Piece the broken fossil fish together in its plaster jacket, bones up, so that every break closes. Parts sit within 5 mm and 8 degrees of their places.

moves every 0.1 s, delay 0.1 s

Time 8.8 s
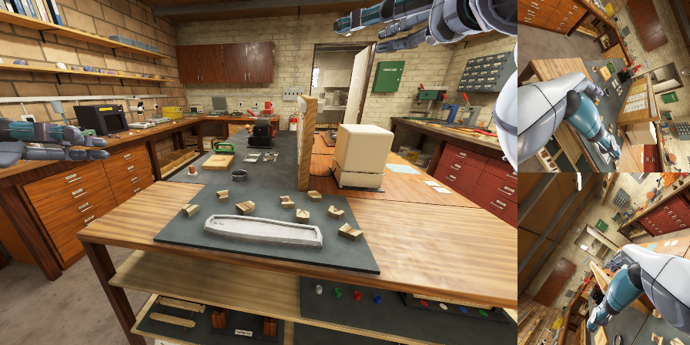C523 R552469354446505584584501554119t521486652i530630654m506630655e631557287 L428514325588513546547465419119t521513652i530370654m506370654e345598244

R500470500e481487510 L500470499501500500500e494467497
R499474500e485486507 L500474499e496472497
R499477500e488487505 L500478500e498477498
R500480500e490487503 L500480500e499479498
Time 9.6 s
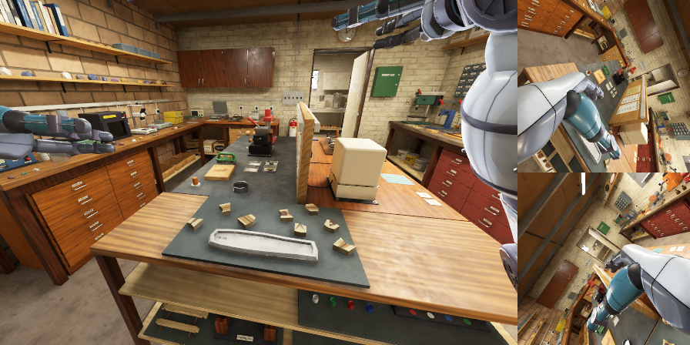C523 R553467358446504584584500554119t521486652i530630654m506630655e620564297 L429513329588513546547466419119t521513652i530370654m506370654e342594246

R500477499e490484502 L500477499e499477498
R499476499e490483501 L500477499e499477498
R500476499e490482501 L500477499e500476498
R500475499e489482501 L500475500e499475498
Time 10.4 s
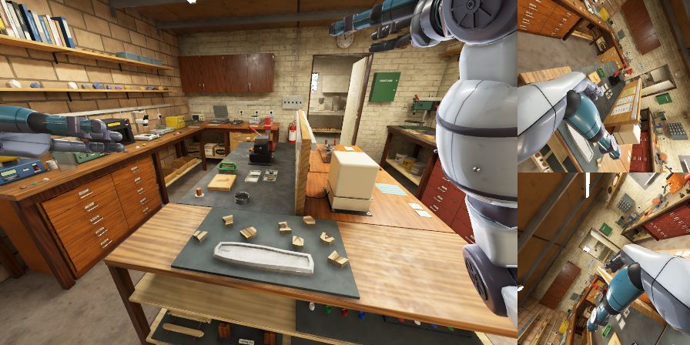C523 R554468364446504584584500554119t521486652i530630654m506630655e613570304 L430514335588513545547466419119t521513652i530370654m506370654e343595251

R500477498e490483497 L499477499e501478496
R500478498e490483496 L499478499e501479496
R500477499e488483495 L500478499e502478497
R500478500e487484494 L500478500e502478496
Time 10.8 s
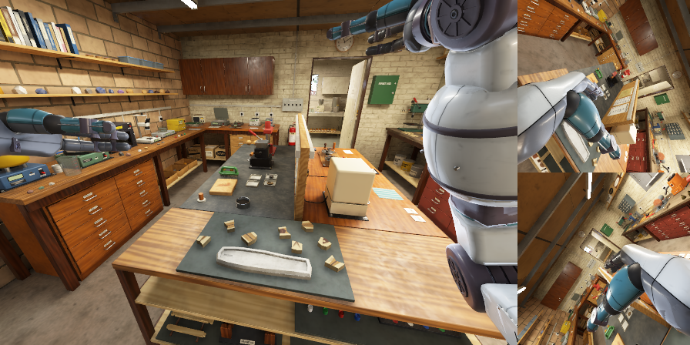C523 R554469368446504584584500554119t521486652i530630654m506630655e609574308 L430515339588512545547466418119t521513652i530370654m506370654e344597255

R500479500e487485492 L500478500e502477495
R500481500e487486490 L500480500e503479494
R500481500e485487489 L500481500e503479494
R500484501e483490488 L500484501e503481493
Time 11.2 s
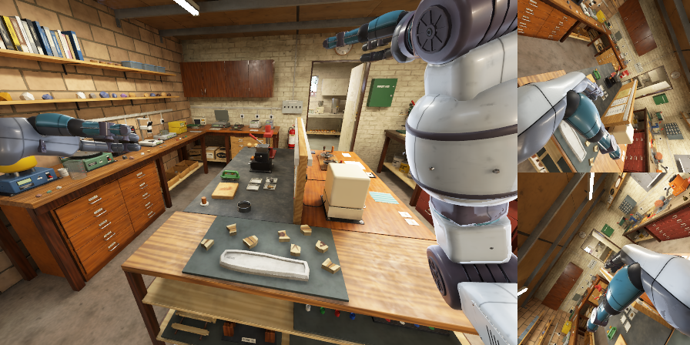C523 R555472376446504584584500554119t521486652i530630654m506630655e605579312 L431517347588512545547466418119t521514652i530370654m506370654e346599261

R500489503e483493486 L500488501499499500500e504484492
R500494504499501500500e483497488 L500493502e503487493
R500500505e481503495 L500497503499500501500e501491496
R500506506498500500500e483508501 L501503504498500501500
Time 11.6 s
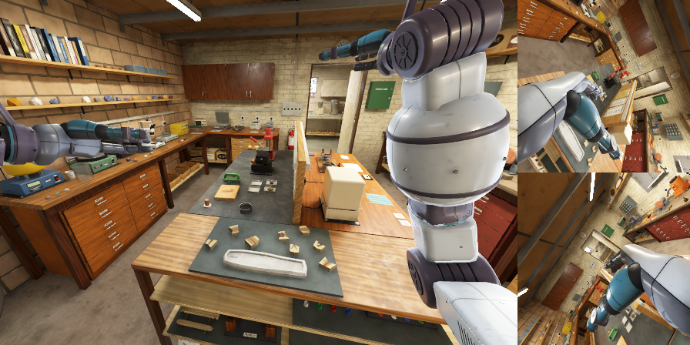C523 R556476387446504584584500554119t521486652i530630654m506630655e599584317 L432522358588513546547466419119t521514652i530370654m506370654e349602267

R500503504
L500498500
R500496498501501500500
hold
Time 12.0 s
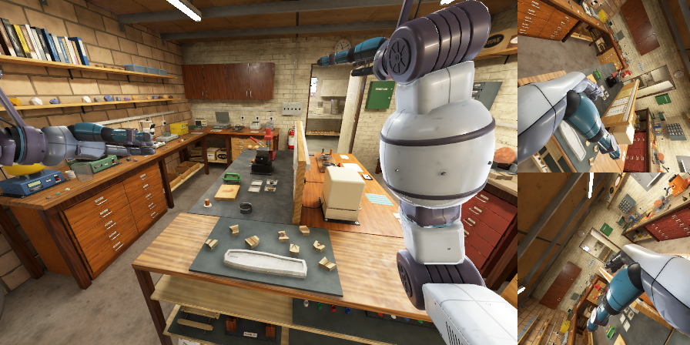C523 R557478388446505584584501554119t521486652i530630654m506630655e595587316 L433523359588514545547465419119t521514652i530370654m506370654e349601267

hold
Ri498500500m500490500
R500499500i496500500m500463493
Ri493500499m501436468
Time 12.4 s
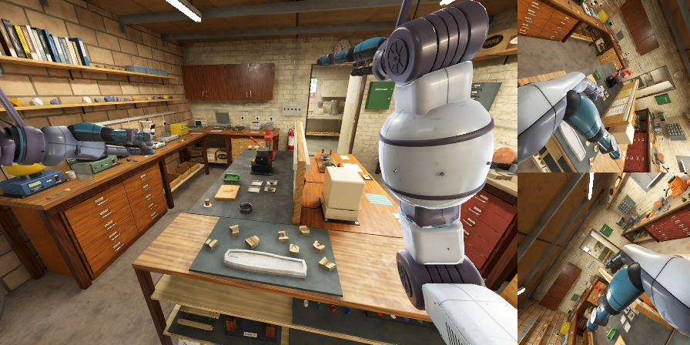C523 R557478388446505584584501554119t521486652i529630654m506623654e595587317 L433523359588514546547465419119t521514652i530370654m506370654e349601267

Ri494500499m502441450
Rm503466450
hold
hold
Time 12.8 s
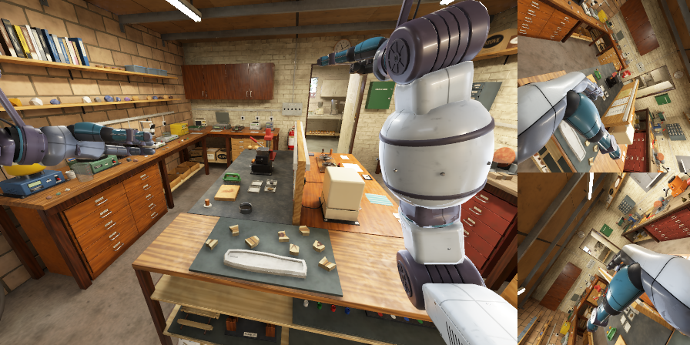C523 R557478388446505584584501554086t521486652i522629653m508555600e595587317 L433523359588514546547465419119t521514652i530370654m506370654e349601267

Rm500500496
hold
hold
B500500504
B500500517
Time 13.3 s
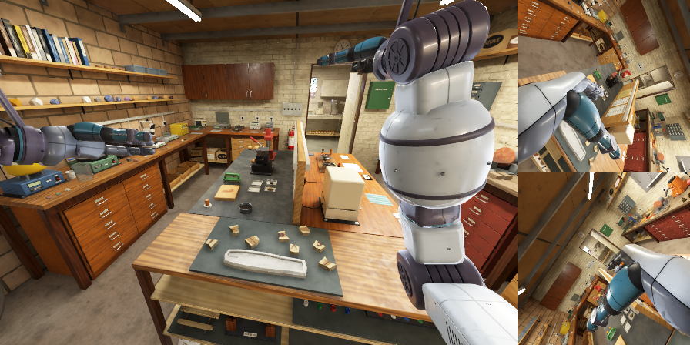C523 R557478388446505584584501554085t521486652i522629653m508555593e595587317 L433523359588514546547465419119t521514652i530370654m506370654e349601267

B500500535
B500500551
B500500559
B500500559
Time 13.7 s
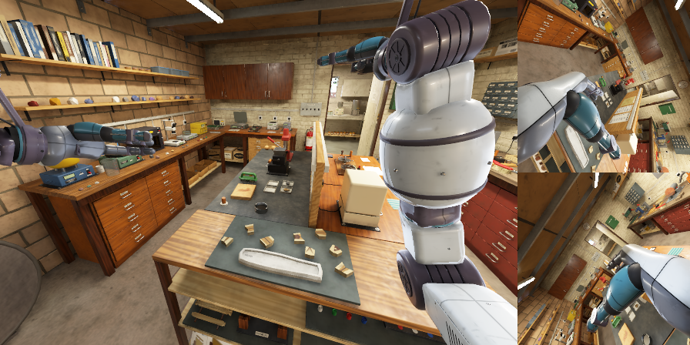C523 R557478388446505584584501554085t521486652i522629653m508555593e597587315 L433523359588514546547465419119t521514652i530370654m506370654e350601270

B500500551
B500500537
B500500518
hold
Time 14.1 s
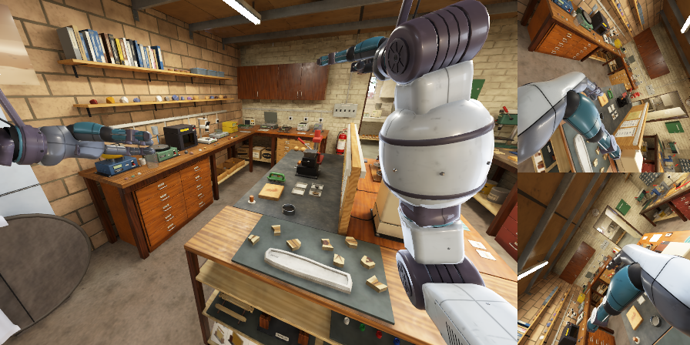C523 R557478388446505584584500554085t521486652i522629653m508555593e596587316 L433523358588514546547465419119t521514652i530370654m506370654e350601268

hold
hold
hold
hold
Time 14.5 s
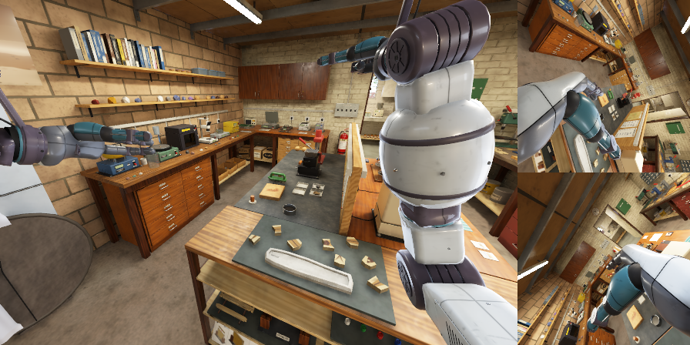C523 R557478388446505584584501554085t521486652i522629653m508555593e594587317 L433523358588514546547465419119t521514652i530370654m506370654e349601267

hold
hold
hold
hold
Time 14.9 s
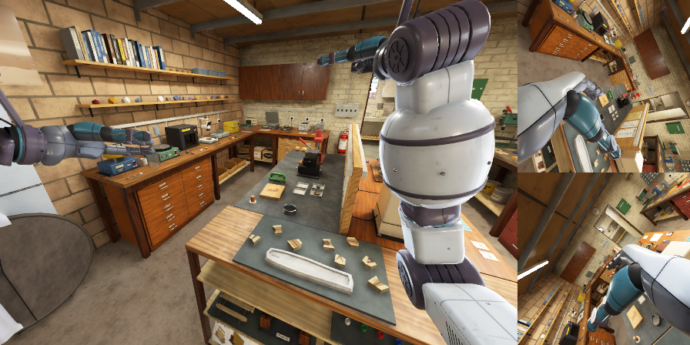C523 R557478388446505584584501554085t521486652i522629653m508555593e595587317 L433523358588514546547465419119t521514652i530370654m506370654e349601267

hold
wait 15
R502504500499500498500t500503501i499489502
R505509501498500494500t500507501i499486502
R510517501497500489500t500509501i500485501
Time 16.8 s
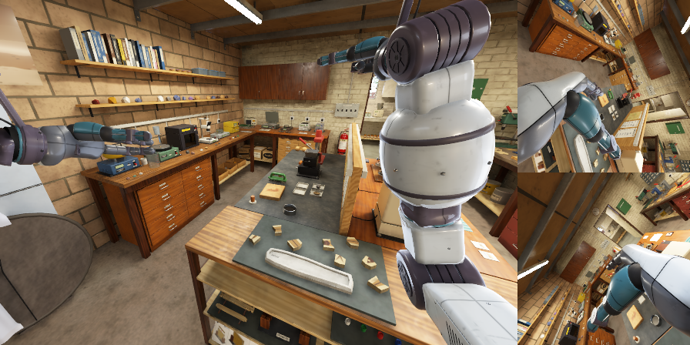C523 R557478388446506584584500554083t521487652i522626653m508555593e595587317 L433523358588514546547465419119t521514652i530370654m506370654e349601267

R515524501495499484500t500510500i500489500
R520534502493498480500t500510500i500490500
R522541502492498477500t500510500i500490500e543509472
R522550503492498476500t500511500i500489500e545513467
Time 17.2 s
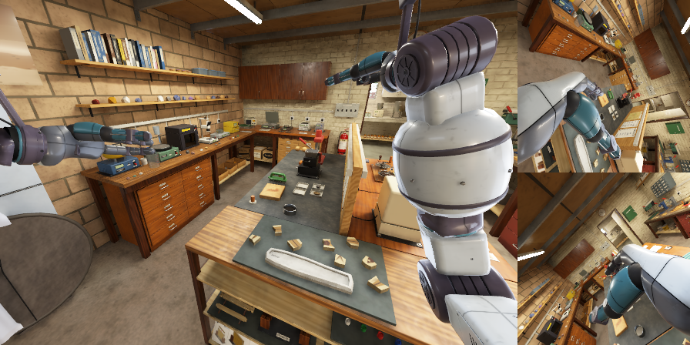C523 R562489389449523583582485555062t522500653i521609654m508555593e606589311 L433523358588514545547465419119t521514652i530370654m506370654e349601267

R522553502492497476500t500511500i500494500e542514464
R521557503491496476500t500511500i500495500e539514463
R520555503491495476500t500501500e537510462
R520557503491495476500t500509500i501488499m500500498e535508462
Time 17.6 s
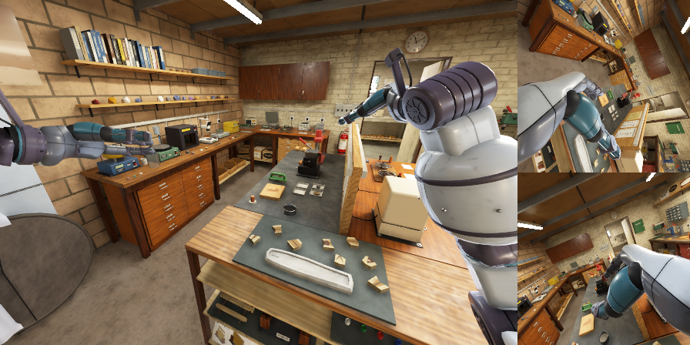C523 R572512390459549577571465560043t522513653i521599654m508555593e623595296 L433523358588514546547465419119t521514652i530370654m506370654e349601267

R521556503491494477500t500501500i500499500m501500500
R521557503490494477500t500504500m500500501
R520557503491494477500
R519557503491493477500t500502500
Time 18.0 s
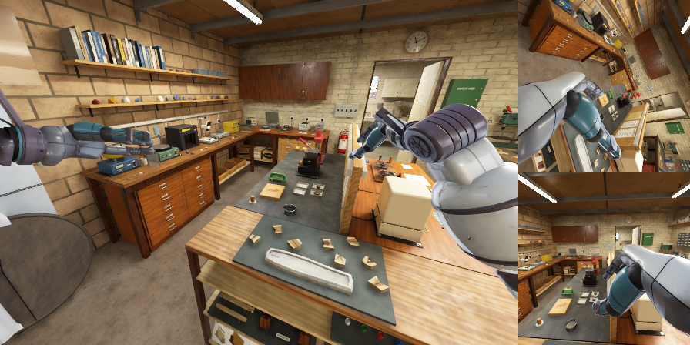C523 R581537391475570566552452571037t522517653i522595654m509555592e637598281 L433523358588514545547465419119t521514652i530370654m506370654e349601267

R519558504490492478500i500501500e524497468
R520557504491492478500e522494470
R521558503491492478500
R520559503490491479500
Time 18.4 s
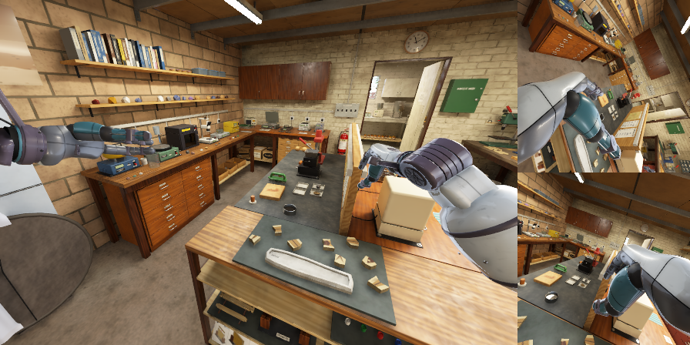C523 R590562392495584554527449582036t522519653i522597654m508555593e647597267 L433523358588514546547465419119t521514652i530370654m506370654e349601267

R520559503490490479500
R519559503491490479500
R519559503491490479500
R519559503491489480500e508495488
